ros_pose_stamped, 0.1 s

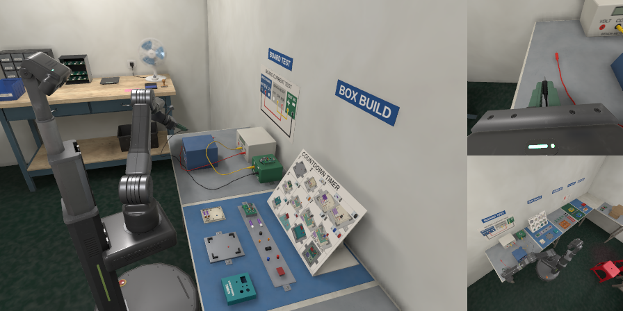R 509 579 932, 80 -12 -58, -14 -99 0, 10. Base. Camera -101 -1027 1715, 45 74 -50, 86 -52 1
pose: {position: {x: 0.5086, y: 0.5792, z: 0.9315}, orientation: {x: 0.888, y: -0.063, z: 0.455, w: 0.034}}
gripper: {position: 0.0104}
base: {forward: 0.0000, left: 0.0000, turn_left: 0.000}

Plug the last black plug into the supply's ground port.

pose: {position: {x: 0.4563, y: 0.5839, z: 0.9335}, orientation: {x: 0.890, y: -0.045, z: 0.453, w: 0.032}}
gripper: {position: 0.0004}
base: {forward: 0.0001, left: 0.0000, turn_left: 0.000}
